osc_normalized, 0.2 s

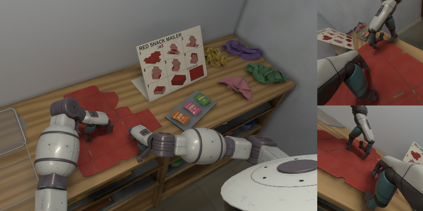R 669 -42 18, 18 -1 -98, 98 0 18, 36, tips 23 18 140, 23 95 140, 8 55 93. L 798 80 23, 1 -1 -100, -1 100 -1, 49, tips 21 -10 153, 20 -105 155, 8 -54 91. Base. Camera 115 306 1034, 52 -41 -75, -53 -84 10

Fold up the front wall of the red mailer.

[0.011, 0.006, 0.089, 0.001, -0.079, 0.035, 0.65, 0.002, 0.007, -0.003, 0.000, 0.000, 0.000, 0.000, 0.000, 0.000, 0.000, 0.000, 0.000, 0.000, 0.000, 0.000, 0.21, 0.000, 0.000, 0.000, 0.000, 0.000, 0.000, 0.000, 0.000, 0.000, 0.000, 0.000, 0.000]
